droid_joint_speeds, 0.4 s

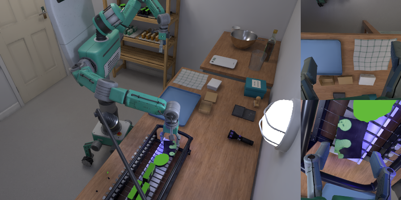R joints 112 42 47 55 -60 -77 -87, 633 -521 1002, 0 0 -100, -100 0 0, 72. L joints 152 25 42 108 -39 -71 49, 433 191 1175, 0 0 -100, 0 100 0, 116. Torso joints 342. Base. Camera 734 -1293 1925, -20 74 -64, 97 25 -1

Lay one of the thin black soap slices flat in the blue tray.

[-0.11, -0.01, -0.02, -0.01, 0.01, 0.11, -0.01, 0.37, 0.00, 0.00, 0.00, 0.00, 0.00, 0.00, 0.00, 0.00, 0.000, 0.000, 0.000, 0.000]
